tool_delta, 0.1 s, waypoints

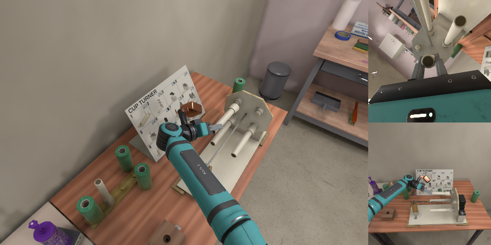R 141 698 580, 82 33 48, -52 77 37, 26. Base. Camera 948, 1 76 65, 100 -2 0

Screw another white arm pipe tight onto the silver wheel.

R501500506500500500475 B500500500
